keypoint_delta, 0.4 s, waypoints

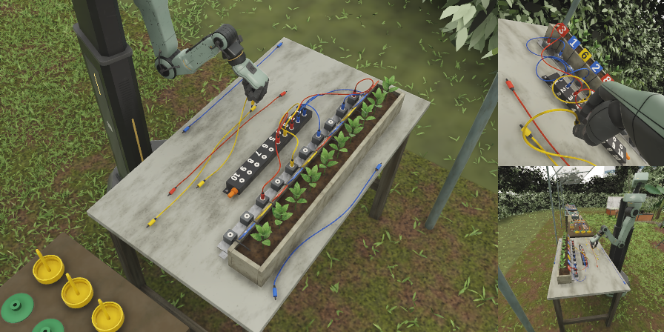R 20 1329 1411, -8 99 -6, 90 5 -44, 0, tips 19 44 148, 22 70 150, 9 54 75, -14 52 67. Base. Camera 2270, 0 77 63, 100 0 0

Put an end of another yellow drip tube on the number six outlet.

R468498432533500544521500529t502509497i502489497m500500500r500500500 B500500500
